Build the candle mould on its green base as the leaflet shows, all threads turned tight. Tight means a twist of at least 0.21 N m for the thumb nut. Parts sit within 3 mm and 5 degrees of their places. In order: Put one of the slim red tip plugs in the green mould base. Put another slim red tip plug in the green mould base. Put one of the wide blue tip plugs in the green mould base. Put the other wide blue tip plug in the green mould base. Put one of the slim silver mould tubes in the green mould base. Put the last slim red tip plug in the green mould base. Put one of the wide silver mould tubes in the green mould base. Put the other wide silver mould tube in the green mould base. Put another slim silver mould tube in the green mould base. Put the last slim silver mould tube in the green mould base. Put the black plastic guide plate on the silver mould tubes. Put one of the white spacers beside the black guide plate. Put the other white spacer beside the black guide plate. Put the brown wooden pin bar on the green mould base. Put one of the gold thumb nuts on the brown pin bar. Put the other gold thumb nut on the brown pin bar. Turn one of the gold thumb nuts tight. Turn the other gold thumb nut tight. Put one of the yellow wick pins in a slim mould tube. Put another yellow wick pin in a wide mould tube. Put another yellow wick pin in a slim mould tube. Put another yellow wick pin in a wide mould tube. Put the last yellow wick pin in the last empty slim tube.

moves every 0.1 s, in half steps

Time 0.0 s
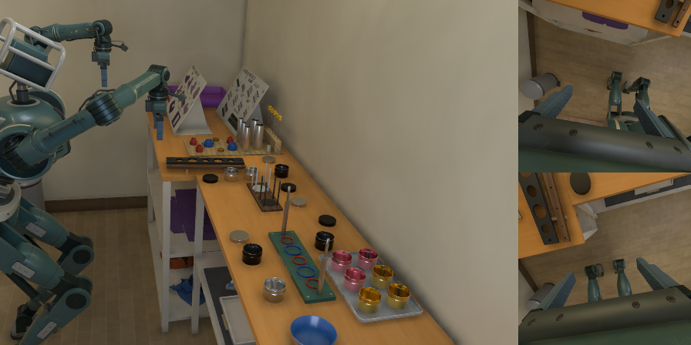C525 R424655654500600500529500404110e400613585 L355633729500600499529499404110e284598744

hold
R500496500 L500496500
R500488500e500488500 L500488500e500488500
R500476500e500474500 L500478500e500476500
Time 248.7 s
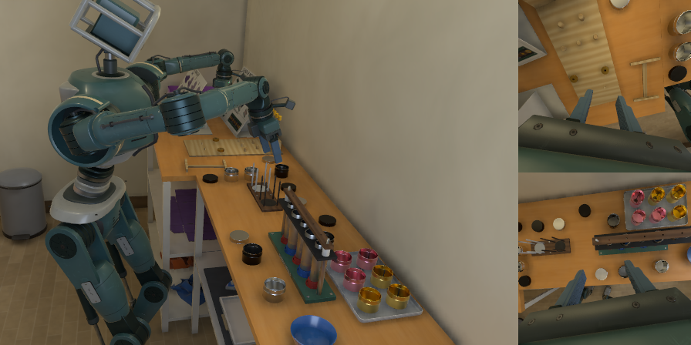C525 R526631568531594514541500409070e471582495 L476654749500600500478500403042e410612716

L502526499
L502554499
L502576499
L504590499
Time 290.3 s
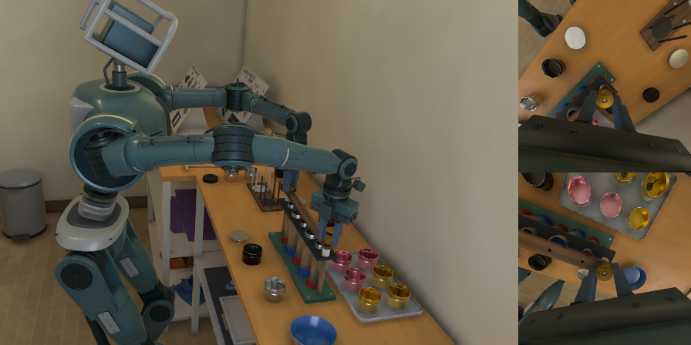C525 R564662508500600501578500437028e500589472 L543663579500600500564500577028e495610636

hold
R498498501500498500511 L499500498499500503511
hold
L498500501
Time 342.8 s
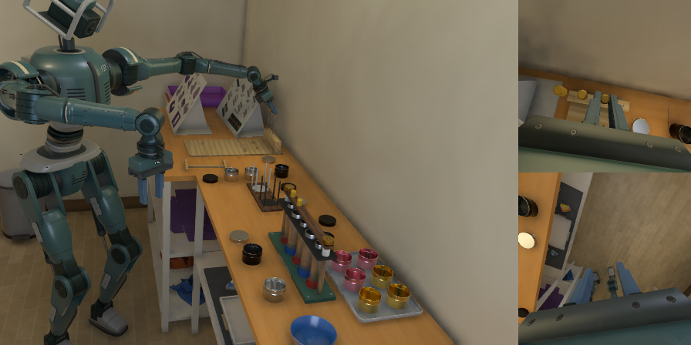C525 R447654529501600500440501420042e371599537 L537665781555582516529500404015e434612758

L500496500
L500470500
L500436500
L500410500
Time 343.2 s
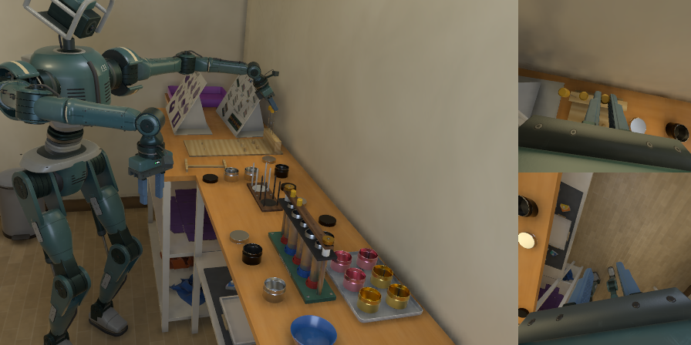C525 R447654529501600500440501420042e371599537 L537658781555582516529500404014e433611758

L500394500502502499500
L497390497502506499500
L493390492500510500500
L488392483500514500500
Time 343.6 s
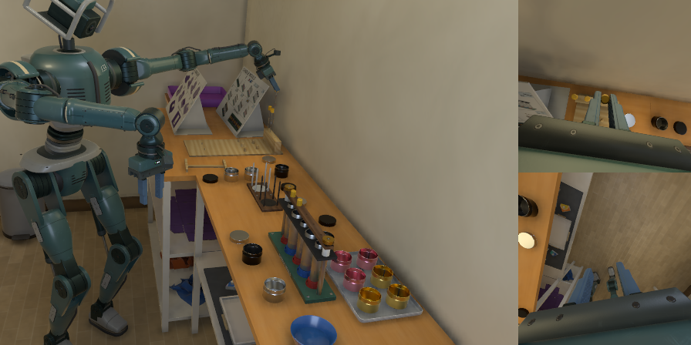C525 R447654529501600500440501420042e371599537 L536634780555582513524500403014e435608757

L487400468500516500500
L487424441502518499500
L486450412502518499500
L485476397500516500500
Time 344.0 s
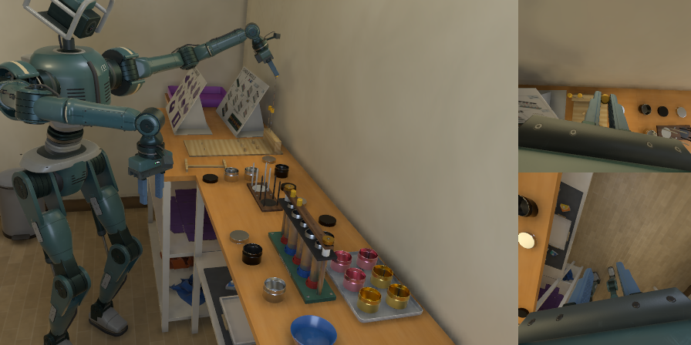C525 R447654529501600500440501420042e371599537 L533616768557582507511501401014e435606756

L486492389498516501500
L488500388498516501500
L488502386498518501500
L486502387498516501500e504496494
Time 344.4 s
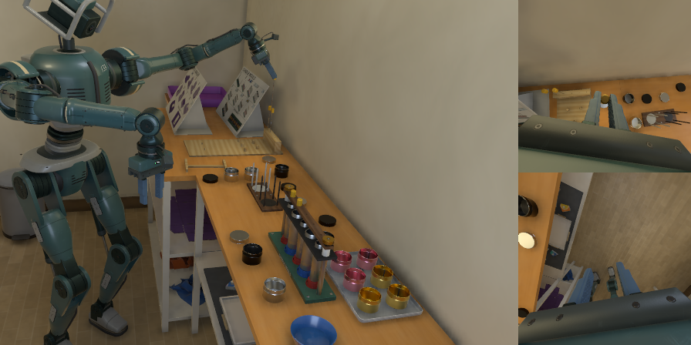C525 R447654529501600500440501420042e371599537 L530615743558582499498500400014e434607757

L486500387500516500500e509488489
L486498387500516500500
L486498389498516501500
L486500389499516503500
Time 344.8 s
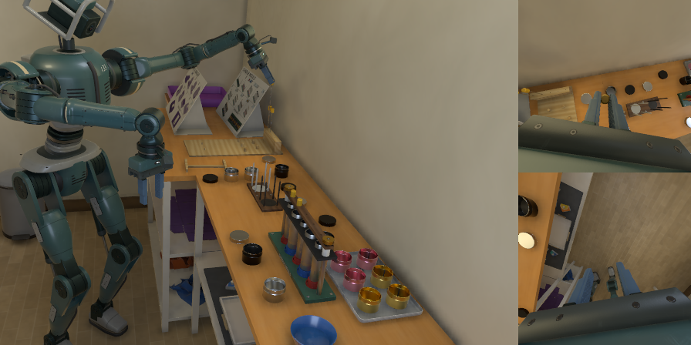C525 R447654529501600500440501420042e371599537 L527615718557582492486500401014e438605754

L487500391500516500500
L486500389500516500500
L486498389500516500500
L485498389500516500500
